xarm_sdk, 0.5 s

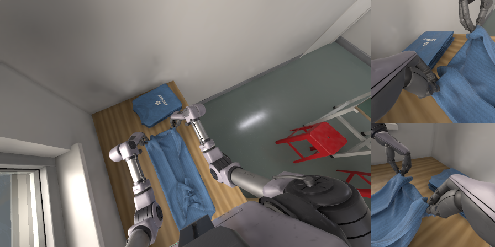R 497 -79 156, -24 34 -91, 82 57 0, 0, tips 15 39 125, 21 54 126, 5 53 127, -11 47 121, -28 49 109. L 494 128 126, -12 -23 -97, -89 46 0, 1, tips 14 -36 125, 21 -51 126, 5 -52 126, -11 -47 122, -28 -49 109. Base. Camera 210 -24 936, 33 -16 -93, -43 -90 0
right.set_servo_cartesian([496.7, -79.4, 156.2, 179.9, -24.7, 125.1])
right.set_gripper_position(0)
right.move_thumb(14.8, 39.2, 125.4)
right.move_index(21.0, 54.0, 125.6)
right.move_middle(5.0, 52.9, 127.4)
right.move_ring(-10.7, 46.7, 121.3)
right.move_little(-28.4, 48.8, 108.8)
left.set_servo_cartesian([494.1, 128.1, 125.5, -179.9, -14.8, -117.4])
left.set_gripper_position(8)
left.move_thumb(14.4, -35.6, 124.7)
left.move_index(20.7, -51.0, 125.8)
left.move_middle(5.0, -51.9, 125.8)
left.move_ring(-10.7, -47.1, 122.0)
left.move_little(-28.4, -48.6, 109.4)
base.move(0.0, 0.0, 0.0)

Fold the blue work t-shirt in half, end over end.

right.set_servo_cartesian([468.4, -79.7, 193.7, 179.8, -26.7, 125.6])
right.move_thumb(20.3, 80.0, 103.4)
right.move_index(19.2, 33.5, 116.1)
right.move_middle(5.0, 36.8, 118.9)
right.move_ring(-10.2, 46.6, 121.3)
right.move_little(-28.8, 49.1, 108.8)
left.set_servo_cartesian([456.7, 128.0, 181.5, -180.1, -19.0, -117.2])
left.set_gripper_position(0)
left.move_thumb(19.9, -75.2, 103.8)
left.move_index(18.7, -27.0, 113.8)
left.move_middle(5.0, -39.6, 119.3)
left.move_ring(-11.2, -47.3, 121.8)
left.move_little(-28.4, -48.8, 109.4)
